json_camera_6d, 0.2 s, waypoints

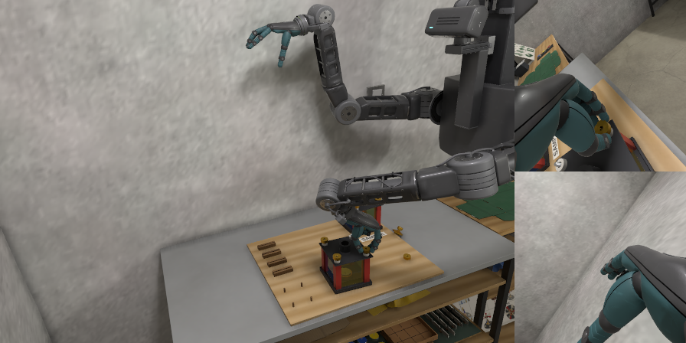R 28 -379 1179, -49 84 22, -84 -39 -38, 96, tips 15 -12 123, 21 106 124, 4 106 125, -13 107 122. L 331 234 1109, 10 91 40, -98 15 -10, 17, tips 15 -32 123, 24 -63 125, 6 -64 125, -10 -43 56. Base. Camera 830, -10 -91 -39
{"right": {"position": [0.028, -0.379, 1.179], "rotation": [0.232, 0.369, -0.900, -0.838, -0.393, -0.377], "gripper": 0.096, "thumb": [0.015, -0.012, 0.123], "index": [0.021, 0.106, 0.124], "middle": [0.004, 0.106, 0.125], "ring": [-0.013, 0.107, 0.122]}, "left": {"position": [0.331, 0.234, 1.109], "rotation": [0.151, 0.381, -0.912, -0.983, 0.151, -0.100], "gripper": 0.017, "thumb": [0.015, -0.032, 0.123], "index": [0.024, -0.063, 0.125], "middle": [0.006, -0.064, 0.125], "ring": [-0.010, -0.043, 0.056]}, "base": [0.000, 0.000, 0.000]}

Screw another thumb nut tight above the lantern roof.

{"right": {"position": [0.028, -0.379, 1.179], "rotation": [0.232, 0.368, -0.900, -0.838, -0.394, -0.377], "gripper": 0.096, "thumb": [0.015, -0.012, 0.123], "index": [0.021, 0.106, 0.124], "middle": [0.004, 0.106, 0.125], "ring": [-0.013, 0.107, 0.122]}, "left": {"position": [0.331, 0.234, 1.110], "rotation": [-0.246, 0.405, -0.881, -0.963, -0.002, 0.268], "gripper": 0.002, "thumb": [0.014, -0.040, 0.121], "index": [0.023, -0.056, 0.123], "middle": [0.006, -0.058, 0.123], "ring": [-0.010, -0.043, 0.056]}, "base": [0.000, 0.000, 0.000]}
